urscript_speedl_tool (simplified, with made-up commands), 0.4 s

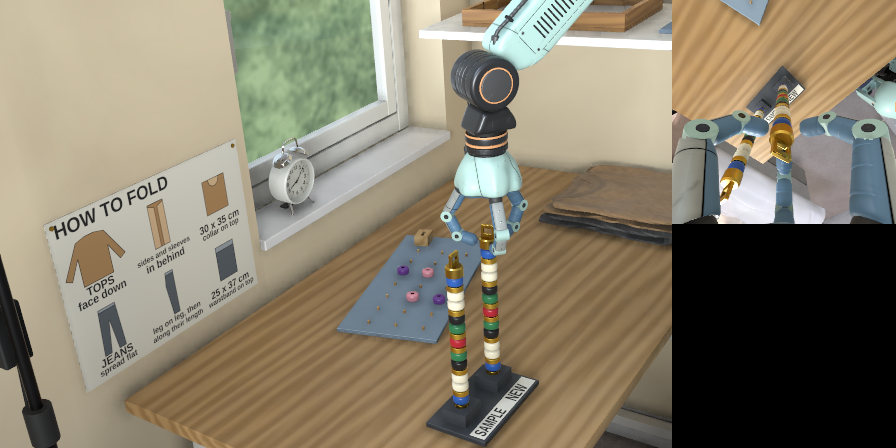R 171 567 1169, 0 100 0, 92 0 -40, 38, tips 0 -27 132, 23 14 132, -23 14 132. Base. Camera 817, -4 40 92, 99 10 0

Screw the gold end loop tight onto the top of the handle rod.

speedl(in_tool([0.000, 0.000, 0.000, 0.00, 0.00, 0.00]), a=5)
rq_move(205)
set_thumb([0.000, 0.014, 0.000])
set_index([-0.011, -0.008, -0.001])
set_middle([0.010, -0.008, 0.000])
set_base([0.000, 0.000, 0.000])
